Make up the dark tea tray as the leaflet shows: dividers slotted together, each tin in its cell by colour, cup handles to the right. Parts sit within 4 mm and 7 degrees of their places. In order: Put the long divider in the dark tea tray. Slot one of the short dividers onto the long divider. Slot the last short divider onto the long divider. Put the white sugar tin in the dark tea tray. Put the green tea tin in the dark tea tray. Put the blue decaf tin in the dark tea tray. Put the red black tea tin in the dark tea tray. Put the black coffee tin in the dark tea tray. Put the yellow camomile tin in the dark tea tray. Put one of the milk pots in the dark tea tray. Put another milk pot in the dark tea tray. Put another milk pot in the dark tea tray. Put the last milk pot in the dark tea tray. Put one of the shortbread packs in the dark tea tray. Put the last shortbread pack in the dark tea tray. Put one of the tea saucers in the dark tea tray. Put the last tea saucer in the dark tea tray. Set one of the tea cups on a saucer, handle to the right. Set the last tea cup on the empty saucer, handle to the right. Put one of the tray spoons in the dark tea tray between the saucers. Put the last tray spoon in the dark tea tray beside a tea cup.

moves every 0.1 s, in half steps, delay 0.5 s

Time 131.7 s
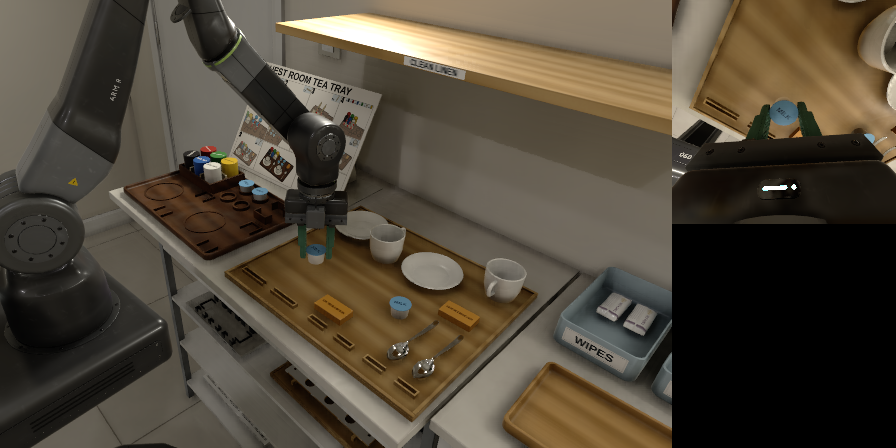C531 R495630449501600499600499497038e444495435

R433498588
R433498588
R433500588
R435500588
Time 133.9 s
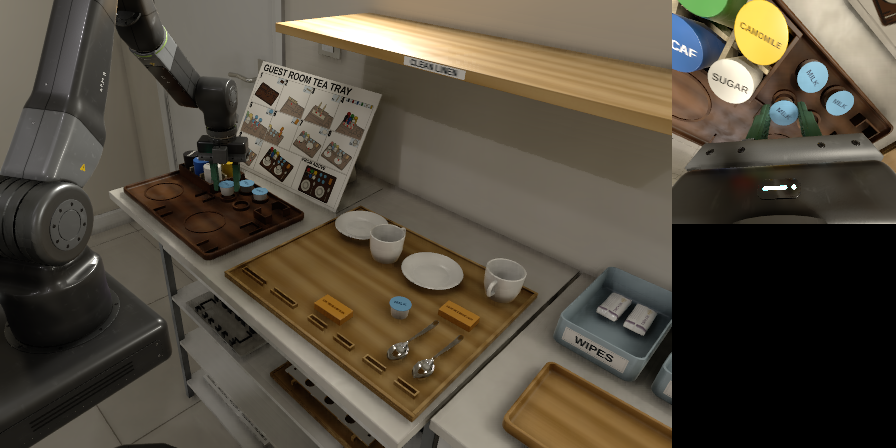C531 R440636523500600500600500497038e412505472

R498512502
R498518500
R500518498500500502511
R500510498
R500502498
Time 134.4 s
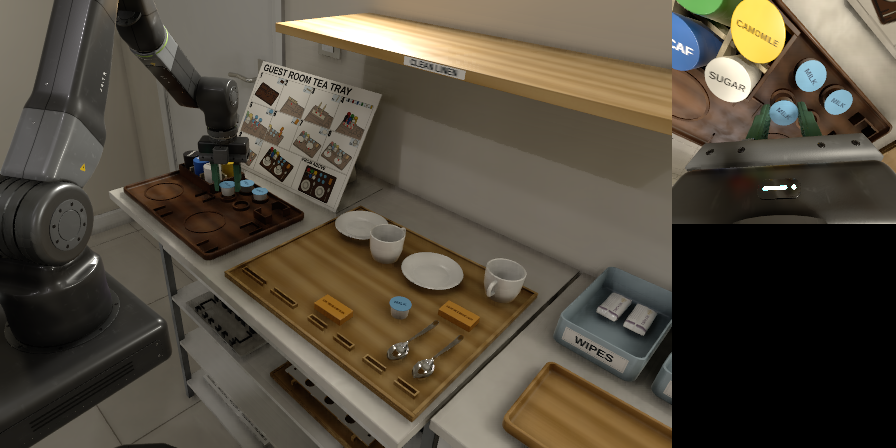C531 R441636522500600500600500497038e412504471

hold
hold
hold
hold
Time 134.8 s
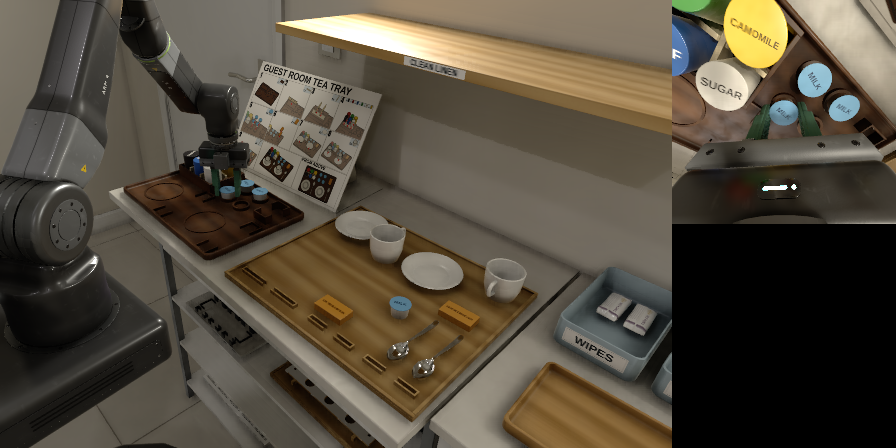C531 R440639523499600500600500497038e413507474

hold
R502470494
R511446487
R534448462
R558466435
R571482420
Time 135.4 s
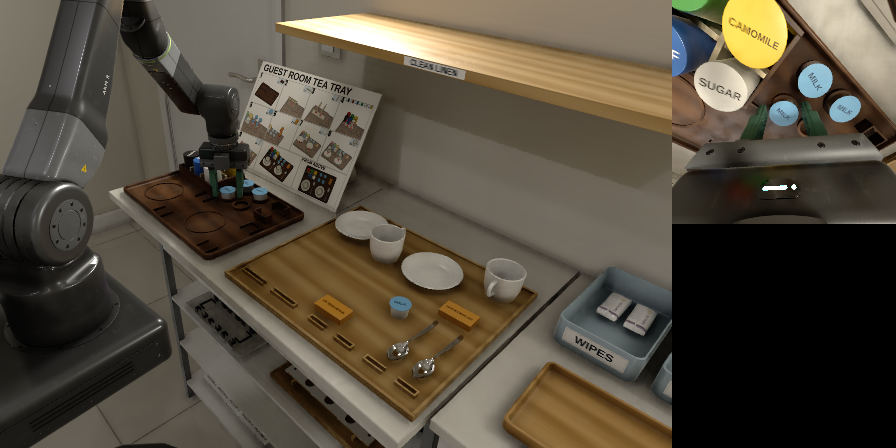C531 R440640523499600500600501497049e413507474

R575492416500500500503
R575498416
R575500418500500498500
R575502416
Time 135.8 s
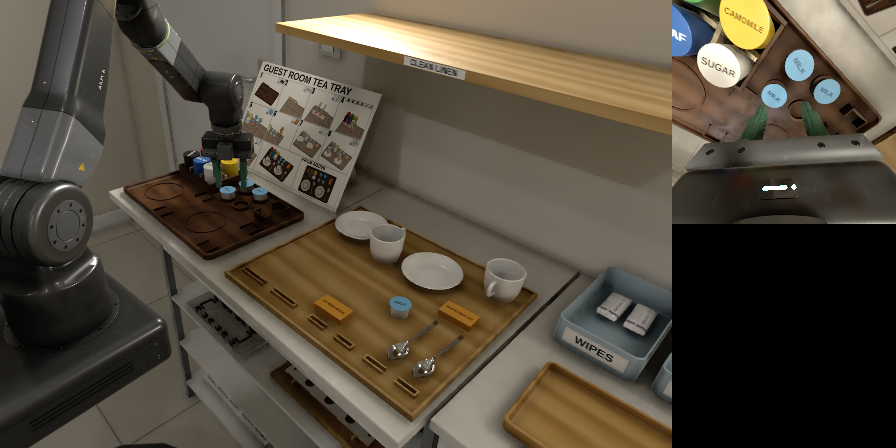C531 R445631517500600500600500497049e414502468

R575502416
R575500416
R575500418
R573500418
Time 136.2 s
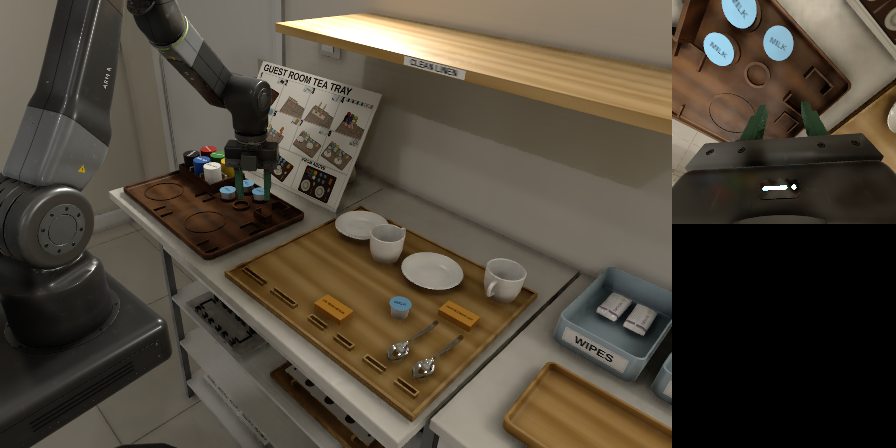C531 R462630499499600500600501497049e423498459

R573500418
R575500418
R575502418
R573502416
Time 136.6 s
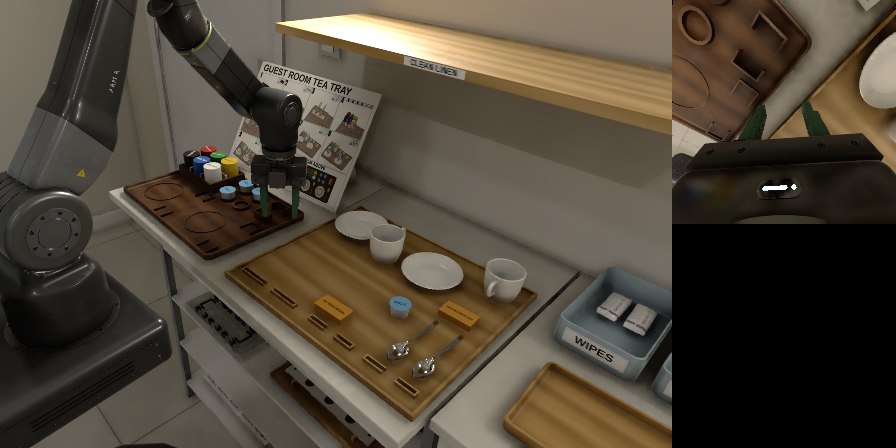C531 R476630484499600501600501497052e432497451

R573500418
R575500418
R573500418
R573500418
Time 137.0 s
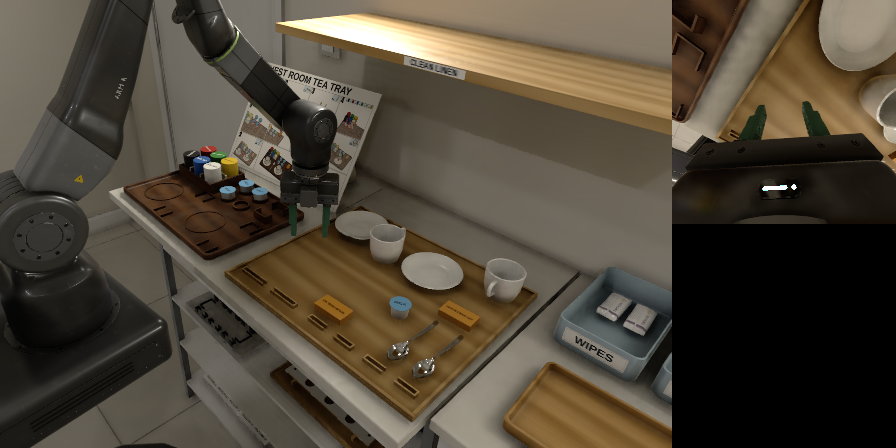C531 R495630464499600501600501497052e443497443

R573500420
R573502420
R569502422
R556504435
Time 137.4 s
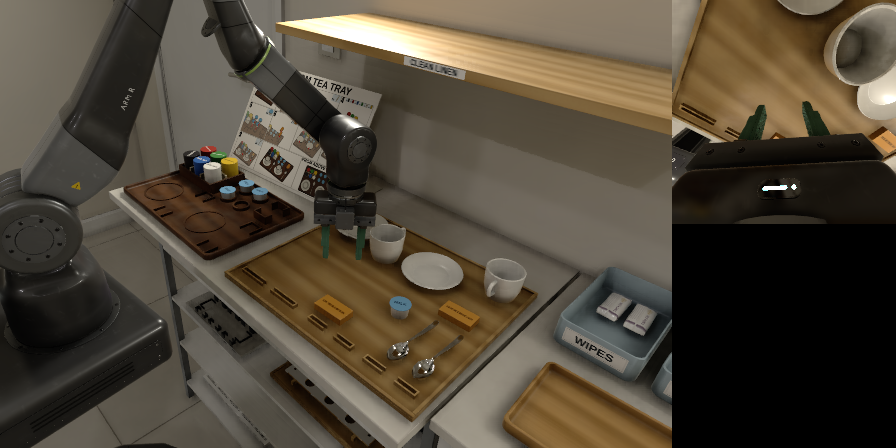C531 R511631446499600501600501497052e453500435

R539504454
R519502477
hold
R498498500
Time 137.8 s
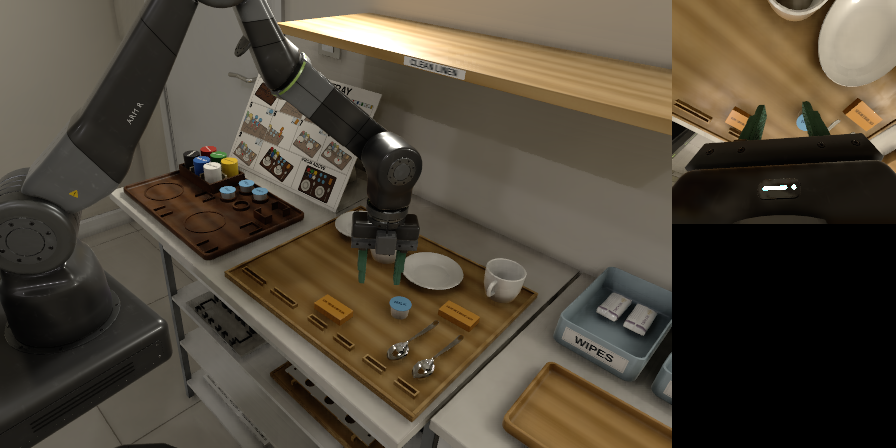C531 R528631428499600501600501497052e463504426

hold
hold
hold
R496498502
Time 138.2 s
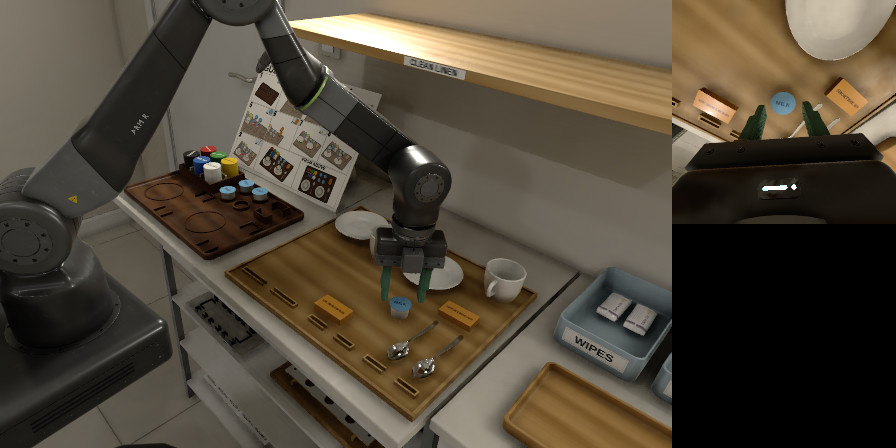C531 R536633420500600500600500497052e469508421

R494498502
R494498502
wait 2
R498512500
R498526502
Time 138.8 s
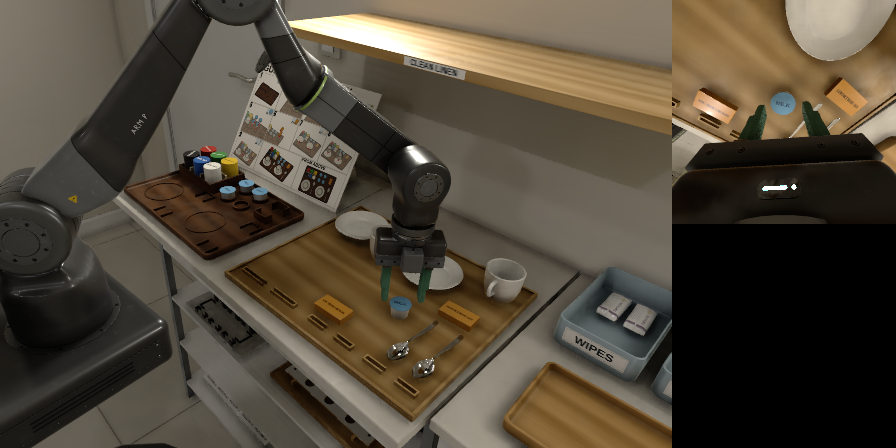C531 R535632420500600500600500497052e469508421

R498530502
R498526500
R496514498
hold
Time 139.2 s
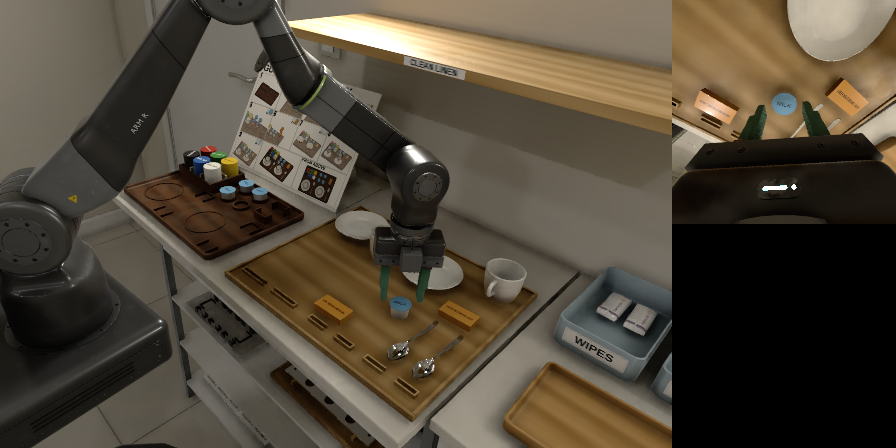C531 R535633420500600500600500497052e469508421

R498498500
R498498502500500500482
hold
R498498500
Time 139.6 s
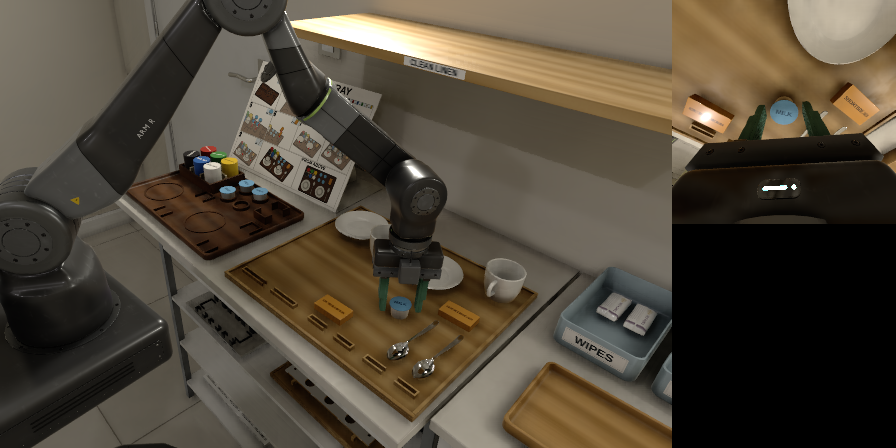C531 R535639420500600500600500497052e472511422

hold
hold
hold
hold
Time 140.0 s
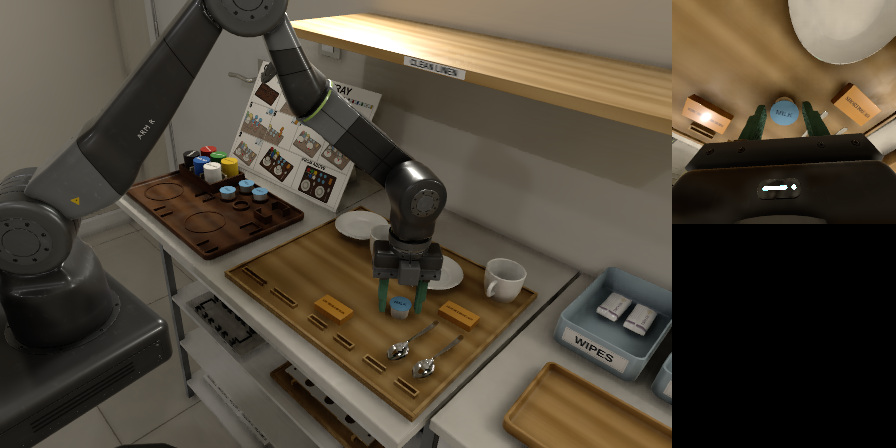C531 R535639420500600500600500497052e473512422

R498500500500500500495
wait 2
R487480509
R475462523
R453464547
R434482568
R425490580
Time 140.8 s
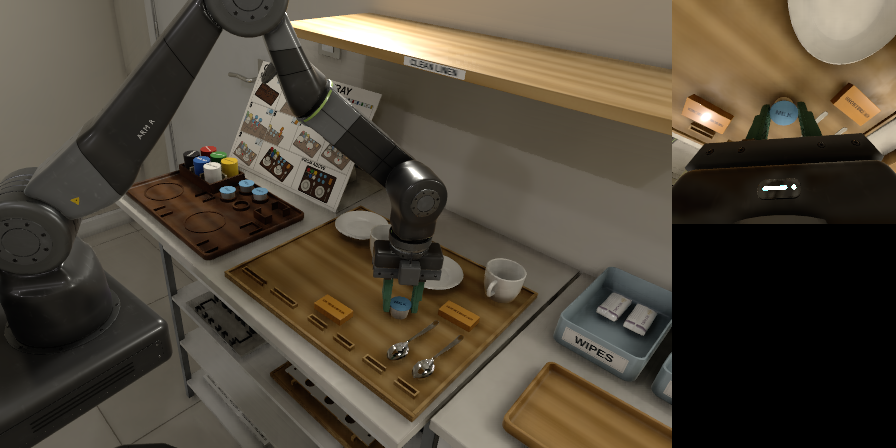C531 R535639420500600500600500497038e473512422

R423492580
R423494578
R425494578
R425492580
